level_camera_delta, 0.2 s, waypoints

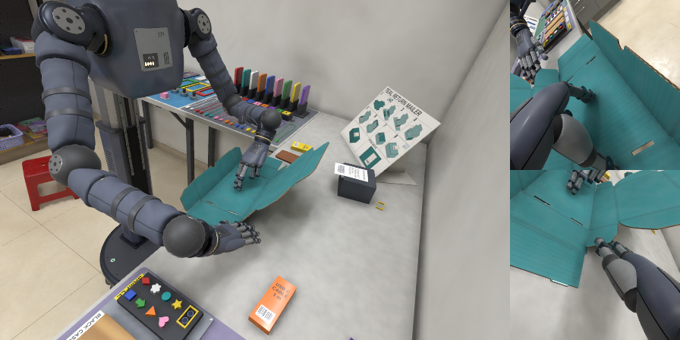R -19 558 426, 5 100 7, 62 -9 78, 30, tips 55 104 74, 26 144 96, 5 154 102, -18 145 98, -40 122 85. L 34 550 753, -1 100 -4, 47 4 88, 96, tips 15 14 122, 24 -106 124, 7 -108 125, -10 -40 66, -21 -39 60. Base. Camera 1414, 7 56 83, 99 -12 0

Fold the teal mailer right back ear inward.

R474501525500498500500t500500500i501500500m500500500r499500500l500500500 L500509503504500499493t500496501i500500500m500510502r500500499l500500500
